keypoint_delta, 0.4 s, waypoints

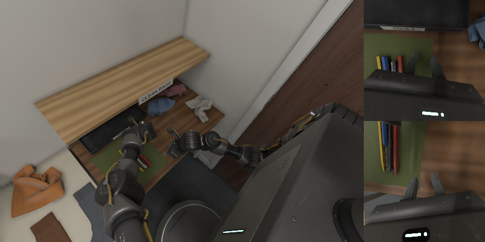R 35 805 372, -42 88 21, 44 0 90, 34. L -127 824 458, -29 87 41, 81 -1 58, 33. Camera 868, 11 82 56, 99 -13 0

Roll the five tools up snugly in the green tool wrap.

R470529466509505497511505496 L483517512499489516495489521
